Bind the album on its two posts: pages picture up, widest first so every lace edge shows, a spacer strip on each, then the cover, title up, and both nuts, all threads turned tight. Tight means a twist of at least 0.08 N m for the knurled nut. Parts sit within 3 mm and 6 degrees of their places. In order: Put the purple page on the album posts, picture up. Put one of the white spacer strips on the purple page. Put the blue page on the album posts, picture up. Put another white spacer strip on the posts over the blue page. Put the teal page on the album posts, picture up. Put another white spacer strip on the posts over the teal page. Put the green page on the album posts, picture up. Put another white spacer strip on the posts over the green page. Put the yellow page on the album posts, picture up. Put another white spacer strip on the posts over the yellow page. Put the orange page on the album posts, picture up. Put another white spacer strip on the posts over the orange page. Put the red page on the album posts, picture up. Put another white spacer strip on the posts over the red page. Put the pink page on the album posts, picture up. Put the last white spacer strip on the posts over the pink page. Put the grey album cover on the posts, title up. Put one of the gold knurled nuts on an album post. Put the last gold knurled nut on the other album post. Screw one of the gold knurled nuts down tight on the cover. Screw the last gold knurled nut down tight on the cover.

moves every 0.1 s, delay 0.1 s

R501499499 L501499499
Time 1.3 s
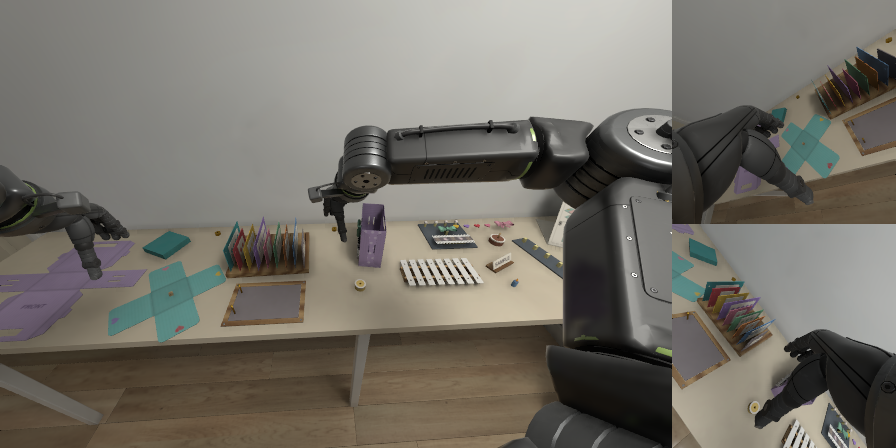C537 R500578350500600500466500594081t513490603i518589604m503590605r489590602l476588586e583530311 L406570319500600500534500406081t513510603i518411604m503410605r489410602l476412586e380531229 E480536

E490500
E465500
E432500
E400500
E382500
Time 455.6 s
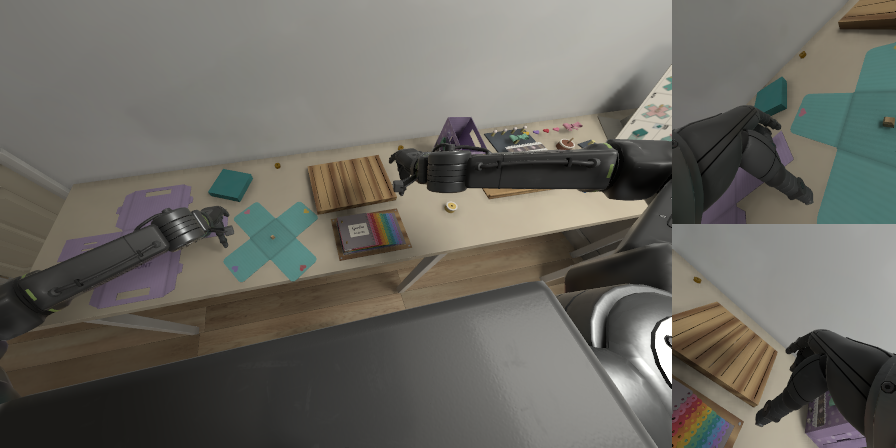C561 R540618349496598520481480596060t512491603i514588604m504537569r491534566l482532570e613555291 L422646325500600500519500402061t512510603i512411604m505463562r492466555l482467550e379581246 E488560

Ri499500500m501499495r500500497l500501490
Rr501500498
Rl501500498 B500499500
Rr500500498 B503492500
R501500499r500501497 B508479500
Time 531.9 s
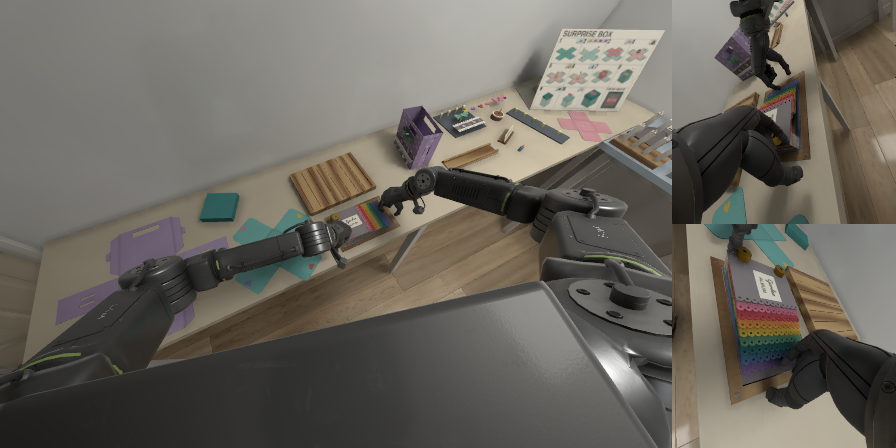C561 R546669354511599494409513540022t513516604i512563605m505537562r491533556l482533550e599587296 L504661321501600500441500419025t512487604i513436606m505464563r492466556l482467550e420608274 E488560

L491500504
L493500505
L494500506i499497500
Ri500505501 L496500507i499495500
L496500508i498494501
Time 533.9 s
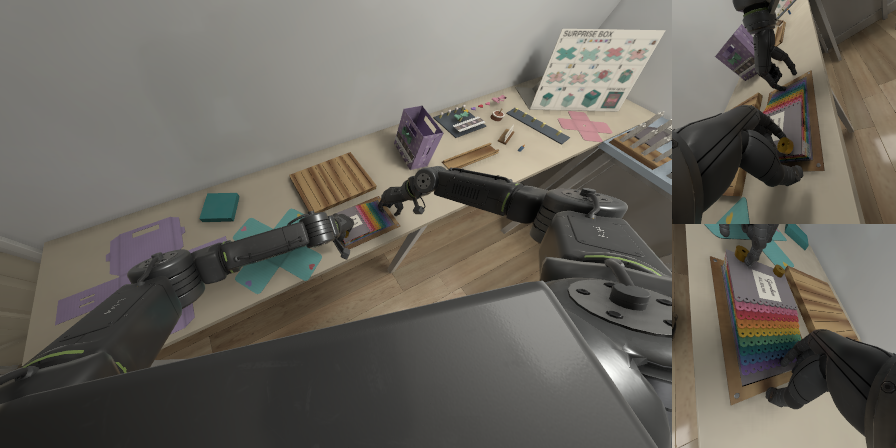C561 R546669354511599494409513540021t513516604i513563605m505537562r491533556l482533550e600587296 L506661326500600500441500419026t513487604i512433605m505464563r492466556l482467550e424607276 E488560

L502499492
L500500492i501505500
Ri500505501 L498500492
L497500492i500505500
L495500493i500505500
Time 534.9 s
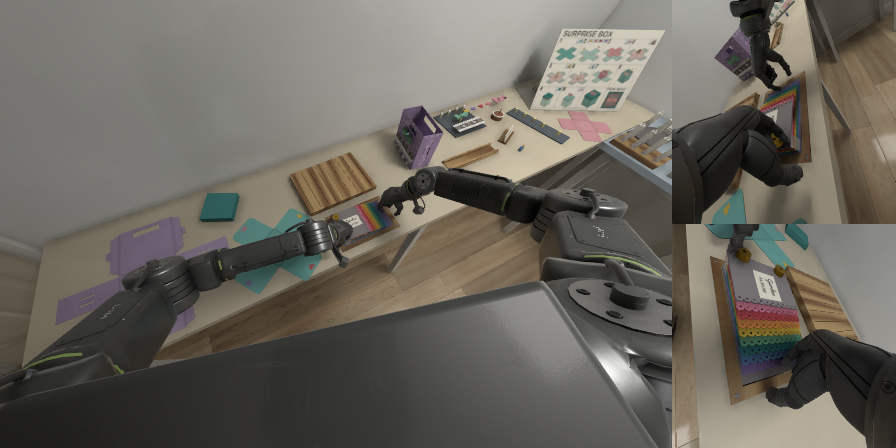C561 R546669354511599494409513540022t513516604i513563605m505537562r491533556l482533550e600587296 L505661321501600500441501419024t513487604i514437606m505464563r492466556l482467550e422608274 E488560

L491500501i499500499
Ri500504501 L491500503e494495503
L492499504i498497500e495494503
L494500505i498496500
Ri499504501 L495500506i498495500
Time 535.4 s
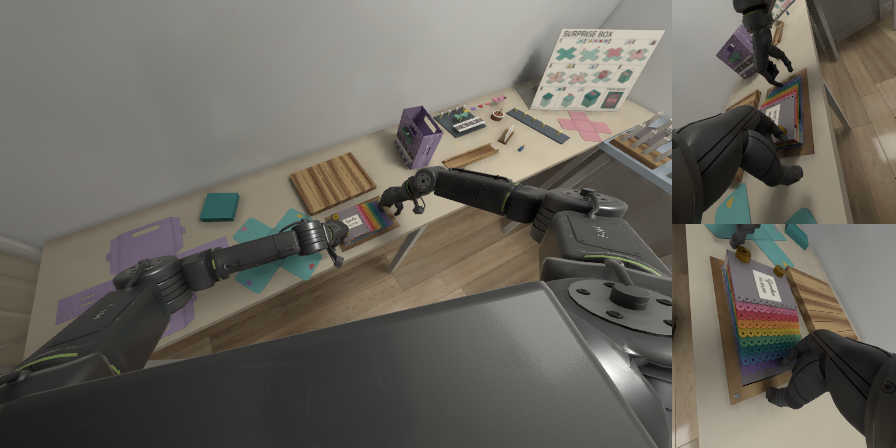C561 R546669354511599494409513540021t513516604i513563605m505537562r491533556l482533550e600587296 L502661321500600500441500419023t513487604i513439605m505464563r492466556l482467550e419607274 E488560

L496500507i498494500
L497500508i499492500
L499500509i499491501
Ri500505501 L502500508i499490501
L504500508i499489501
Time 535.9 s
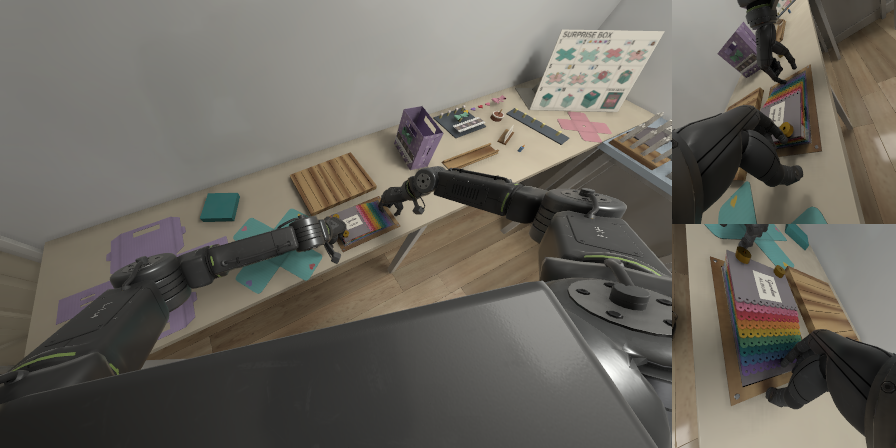C561 R547669354511599494409513540021t513516604i512562606m505537562r491533556l482533550e600587296 L501662324500600500441500419023t513487604i512440605m505464563r492466556l482467550e419606275 E488560

L506500507i499489500
L508499506i500490500
L508499504
R501504498i500506500 L508499503i501497500
Ri500506500 L507500502i501501500
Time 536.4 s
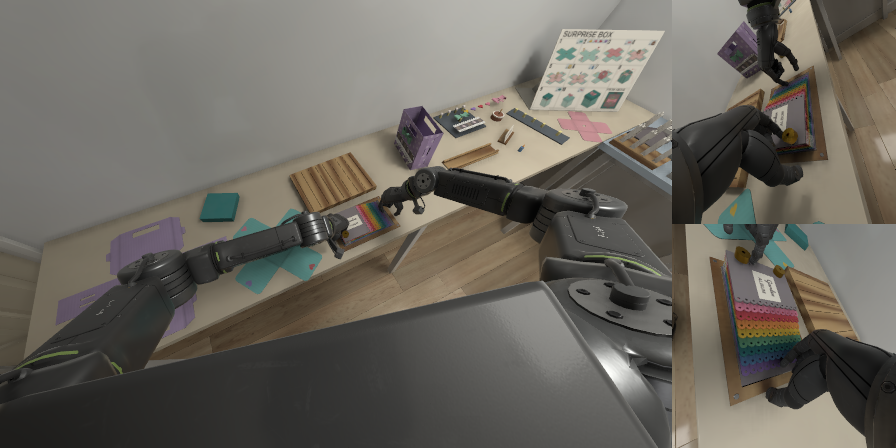C561 R546669354511599494409512540021t513516604i513562606m505537562r491533556l482533550e600587296 L503662327501600500441500419029t513487604i511428605m505464563r492466556l482467550e421606276 E488560

Ri500506500 L507500500i501505500
L506499498i501506500
L506499497i500505500
L506499496i500504500
L505500495i500505500
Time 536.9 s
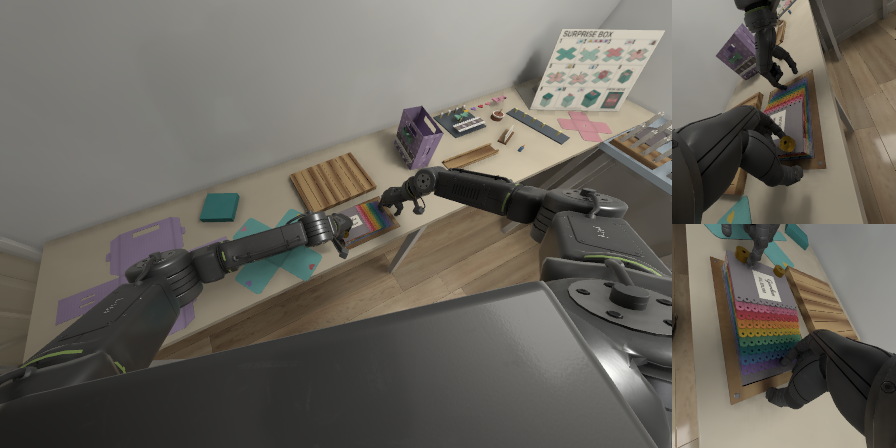C561 R546669354511599494409513540021t513516604i513563605m505537562r491533556l482533550e600587296 L506661326500600500441500419027t513487604i512432605m505464563r492466556l482467550e423606276 E488560

L503500493
L502500492i501504500
L501500492
L499500492i501505500
L498500492
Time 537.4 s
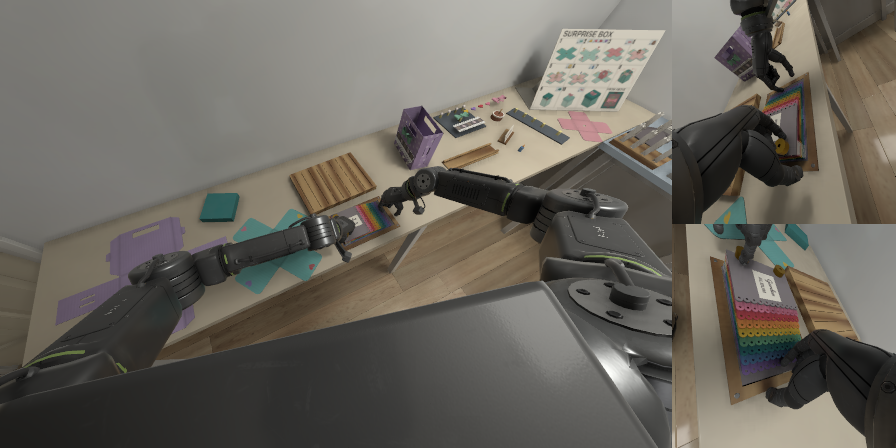C561 R546669354511599494409513540021t513516604i513563605m505537562r491533556l482533550e600587295 L507662324501600500441500419026t513487604i513432605m505464563r492466556l482467550e424607276 E488560

L497500492i500506500
L495500493
Ri500504500 L493500494i500506499
L492500496i500503499
L492500496i499502499
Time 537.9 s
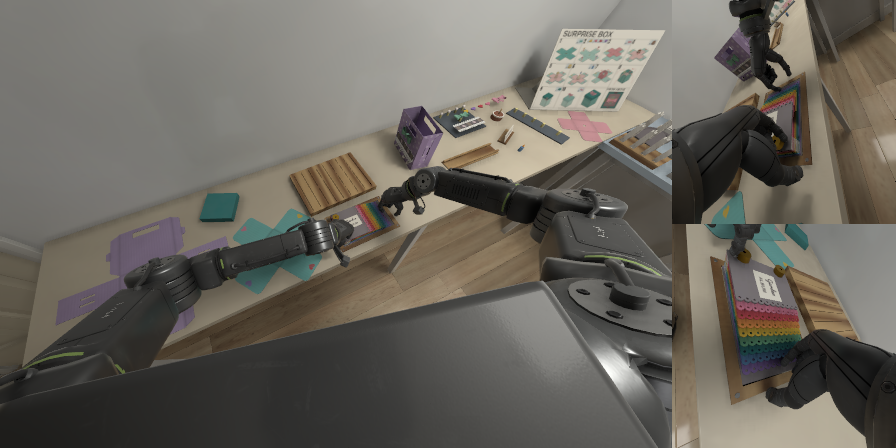C561 R546669354511599494409513540022t513516604i513563605m505537562r491533556l482533550e600587296 L506662321501600500441500419024t513487604i513436605m505464563r492466556l482467550e422608274 E488560

L492500498i499500500
L491499500i499499500
L491499502
R500504499i500503501 L492499504i498498500
L493500505i498497500
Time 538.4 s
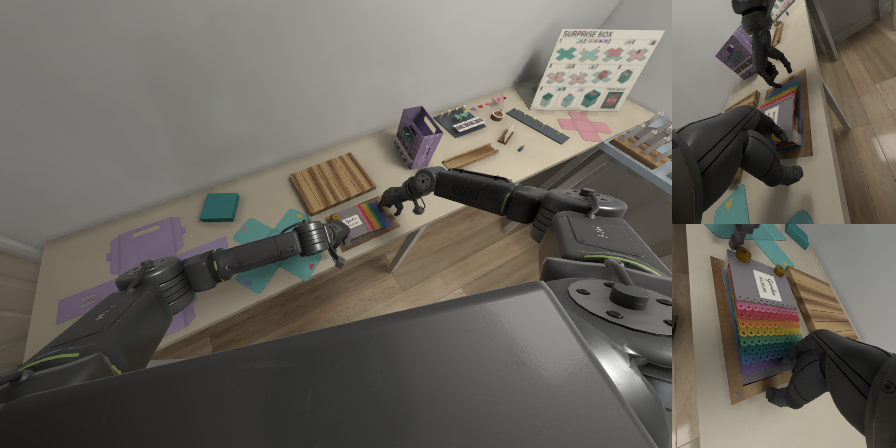C561 R546669354511599494409513540022t513516604i513563605m505537562r491533556l482533550e600587296 L503662321501600500441500419023t513487604i514438605m505464563r492466556l482467550e420608273 E488560

L495500506i498496500
L496500508i498494501
Ri500503501 L497500509i498493501
L498500509i498492501
L501500509i499490500
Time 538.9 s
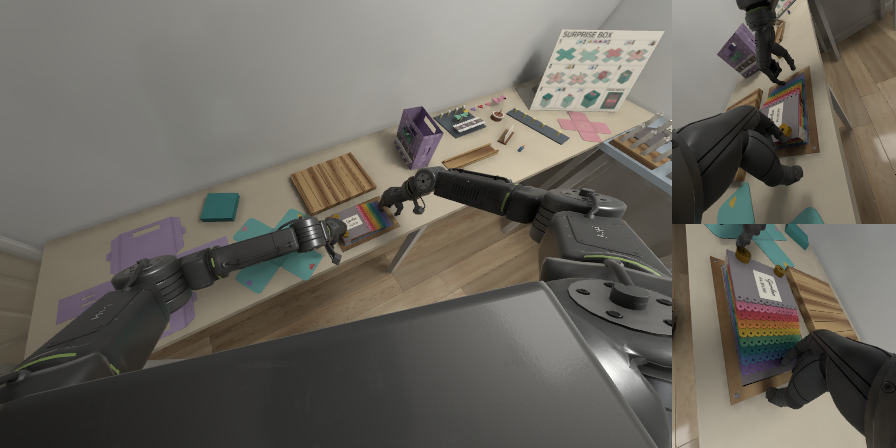C561 R547669354511599494409513540021t513516604i513563605m505537562r491533556l482533550e600587296 L501661324501600500441501419022t513487604i512440605m505464563r492466556l482467550e419607274 E488560

L503500508i499489500
L505500507i500489500
L507500505i500490500
L508499504i501493500
L508499503i501497500
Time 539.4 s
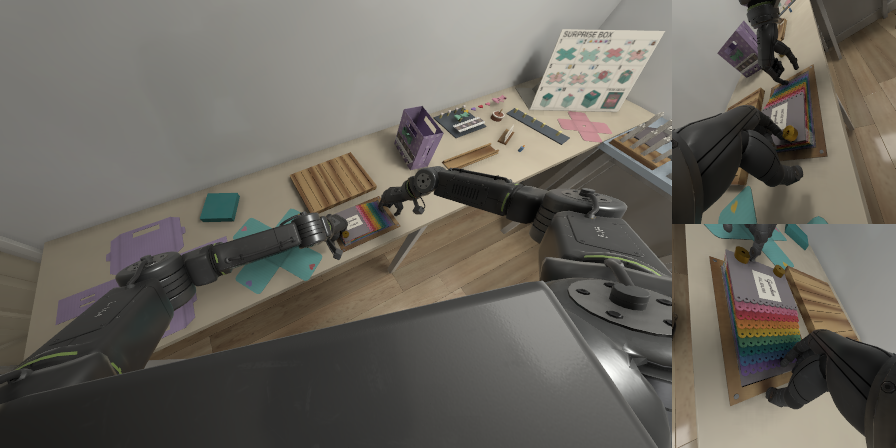C561 R546669354511599494409513540021t513516604i513562605m505537562r491533556l482533550e600587296 L502662326500600500441500419028t513487604i511429605m505464563r492466556l482467550e421606275 E488560

Ri500505500 L507499502i501503500
L507500501i501506500e506498506
L507500499i500506500e505498505
Ri499504501 L507500497e505499504
L506499495i500504500e504501501
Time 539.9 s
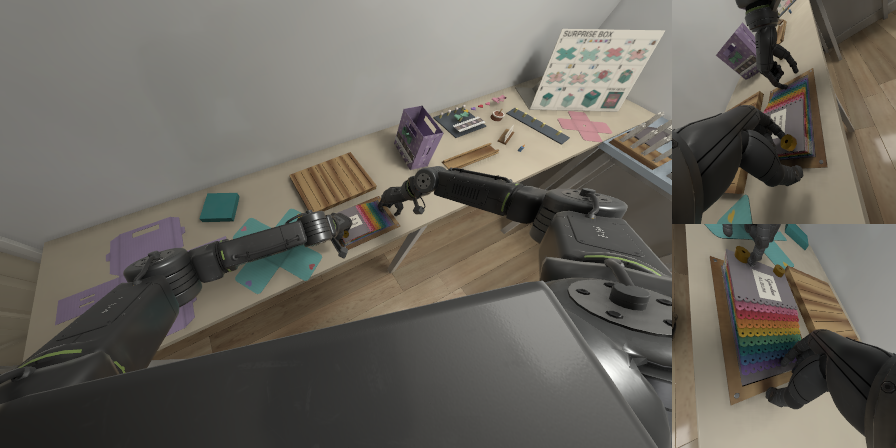C561 R546669354511599494409513540021t513516604i513563605m505537562r491533556l482533550e600587296 L505661327500600500441500419027t513487604i512432605m505464563r492466556l482467550e423606277 E488560

L505499494e503502499
L503499493i501504500
L502500493i501504500
L501500493i501504500
L499500493
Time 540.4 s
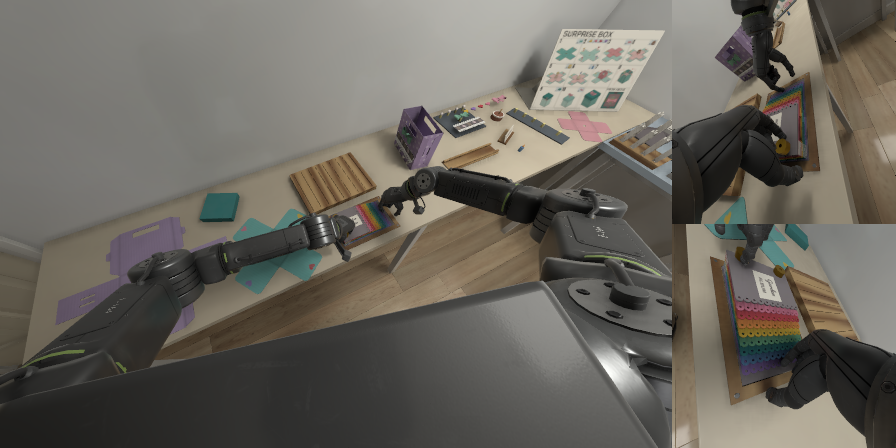C561 R546669354511599494409512539021t513516604i513563605m505537562r491533556l482533550e600587296 L507661325501600500441501419026t513487604i513433605m505464563r492466556l482467550e424607276 E488560

L498500492i500503500
L497500492i499500500
L495500493
L493500495
L492500496
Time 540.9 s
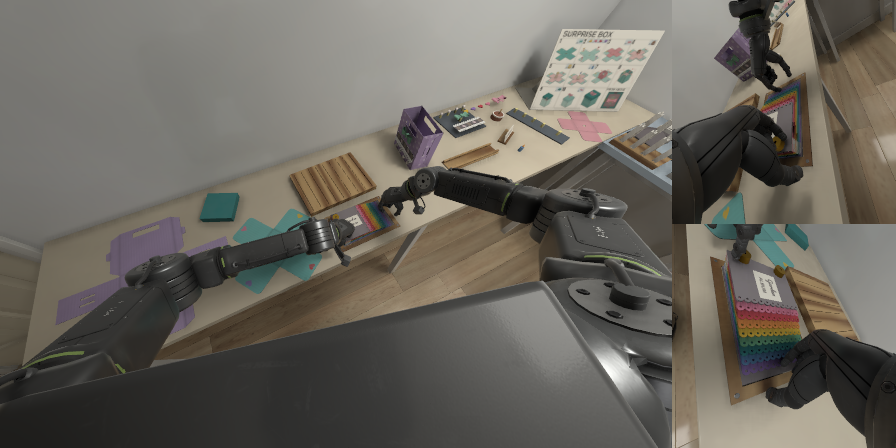C561 R546669354511599494409512539021t513516604i512563605m505537562r491533556l482533550e600587296 L506661322501600500441501419026t513487604i513433606m505464563r492466556l482467550e423608275 E488560

L491500498
L491500500
L491500502
L490500504i498502499
R500505499i500503500 L491500505
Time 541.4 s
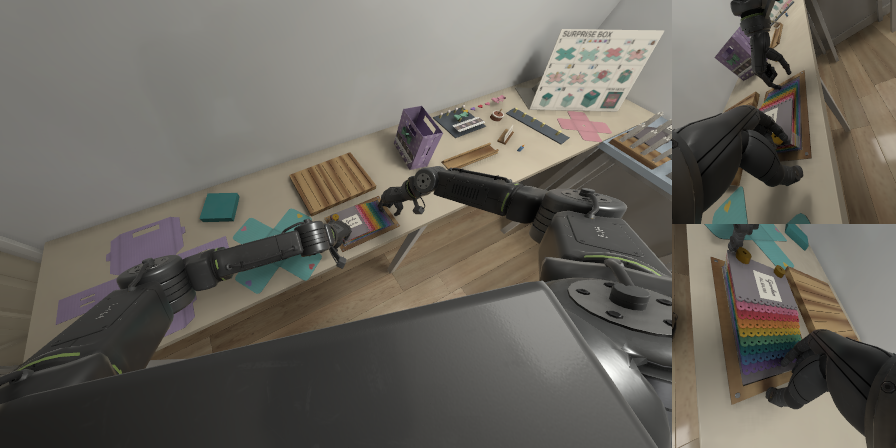C561 R546669354511599494409512539022t513516604i512563606m505537562r491533556l482533550e599587296 L503661321501600500441501419024t513487604i514437605m505464563r492466556l482467550e420607274 E488560

L493500506
L495500507i498496501
L496500508i498494501
L497500509i498492501
L499500509i498491501
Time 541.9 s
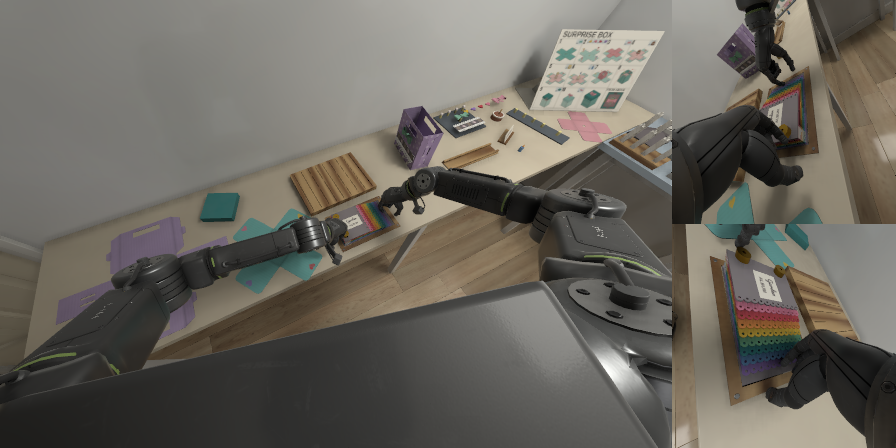C561 R546669354511599494409513540021t513516604i512562605m505537562r491533556l482533550e600587296 L501661323501600500441501419022t513487604i513441605m505464563r492466556l482467550e419606274 E488560

L502500508i498489501
L504500507i499488500
L506500506i499488500
Ri500505501 L507500505i500490500
L508500504i501494500
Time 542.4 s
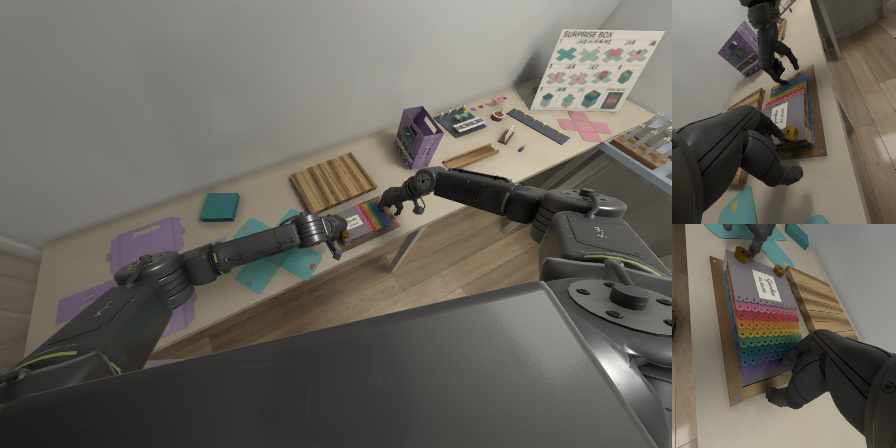C561 R546669354511599494409513540021t513516604i513562605m505537562r491533556l482533550e600587296 L502662326501600500441500419027t513487604i511431605m505464563r492466556l482467550e420606275 E488560

R501504498 L508499503
Ri500505501 L507499501i501504500
L507499499i501506500
L506500498i501506500
L506500497i500504500
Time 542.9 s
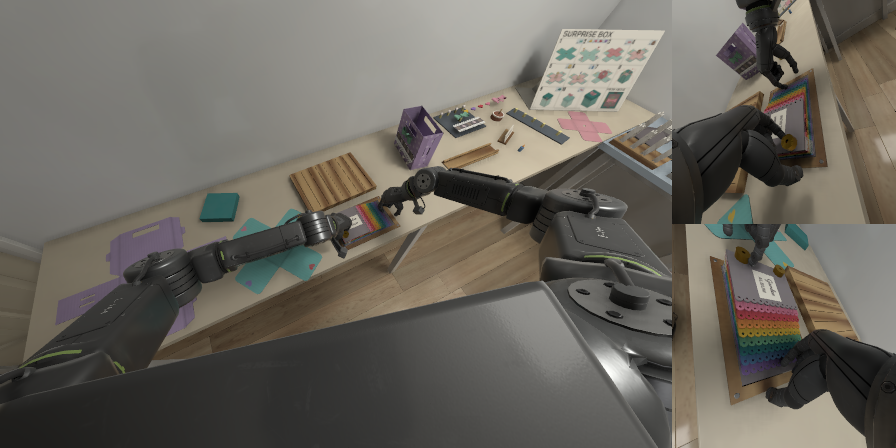C561 R546669354511599494409513540021t513516604i513563605m505537562r491533556l482533550e600587296 L505661327501600500441500419027t513487604i512431605m505464563r492466556l482467550e423606276 E488560

L505500495i500504500
L504500493i500504500
L503500492
Ri500504501 L502500492
L500500492i501504500
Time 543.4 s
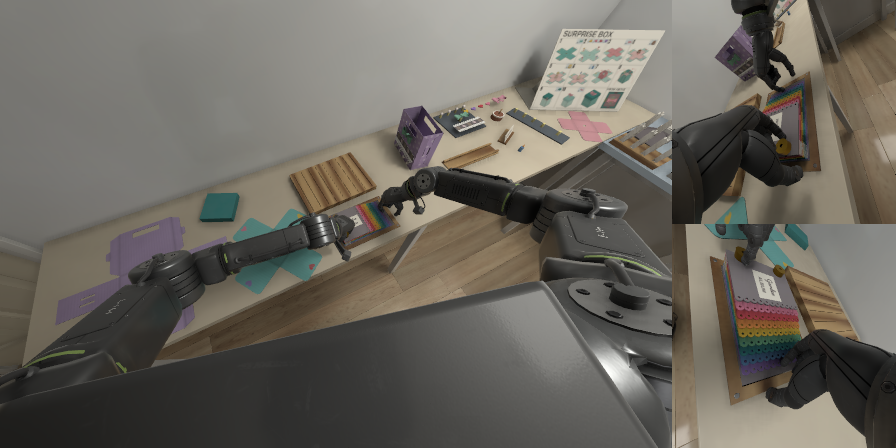C561 R546669354511599494409512540021t513516604i513563605m505537562r491533556l482533550e600587296 L507661325501600500441500419026t513487604i512432605m505464563r492466556l482467550e424607276 E488560

L498500492
L497500492
R500504498 L495499493
L494500495
L493500496
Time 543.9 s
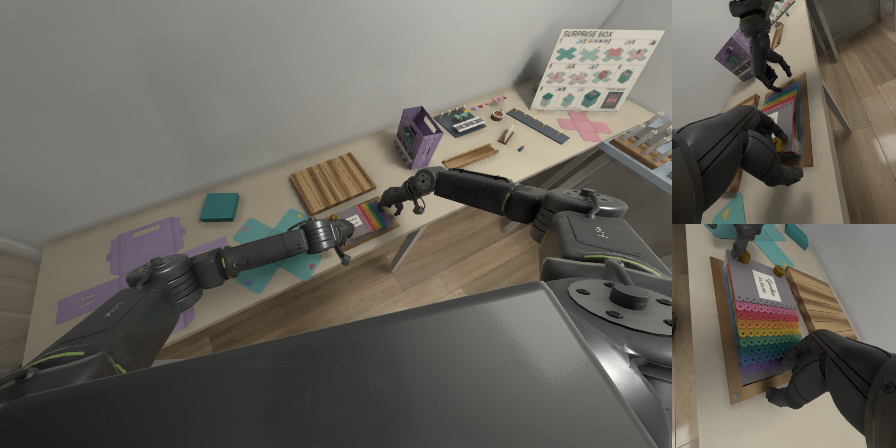C561 R546669354511599494409512540021t513516604i513563605m505537562r491533556l482533550e600587296 L506661322501600500441501419026t513487604i513434606m505464563r492466556l482467550e423608275 E488560

L492500497
L493500497i499503499
Li498502499
hold
hold
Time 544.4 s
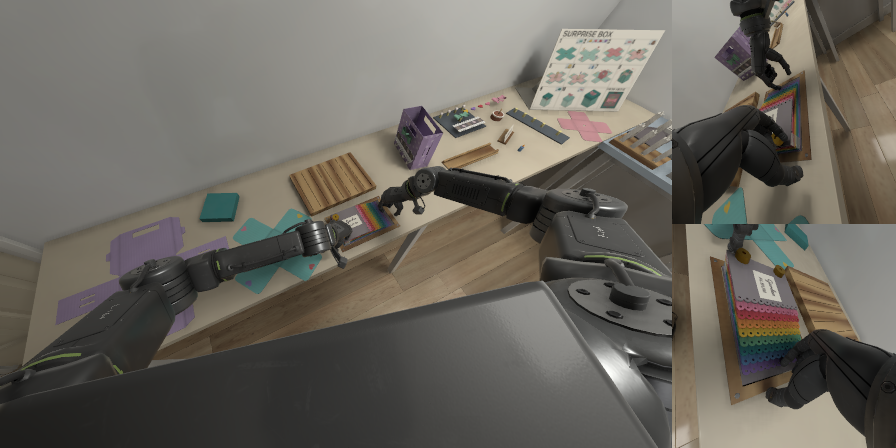C561 R546669354511599494409512540021t513516604i513563606m505537562r491533556l482533550e600587296 L504661321501600500441500419024t513487604i514436605m505464563r492466556l482467550e421608274 E488560

Li498499500
hold
Li498497500
hold
Li498496501
hold
Li498495501
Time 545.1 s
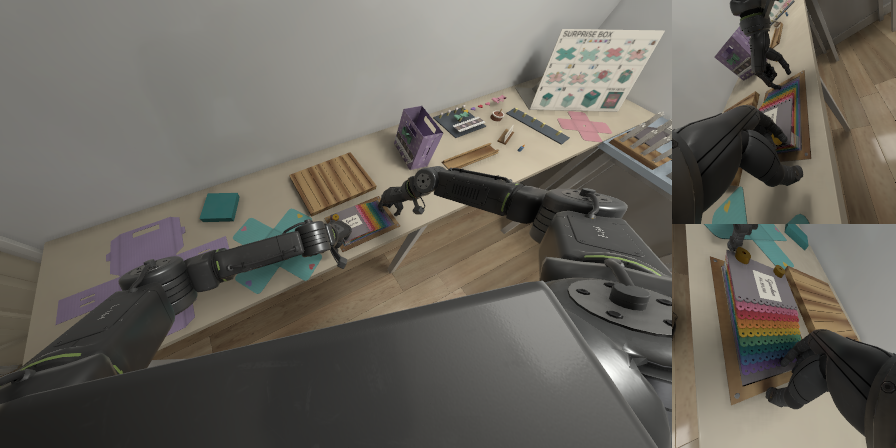C561 R546669354511599494409513540021t513516604i513563606m505537562r491533556l482533550e600587296 L504662321501600500441500419024t513487604i513437605m505464563r492466556l482467550e421608274 E488560

Ri500503500
Li498494500
hold
L498500502
L496500503i499493499
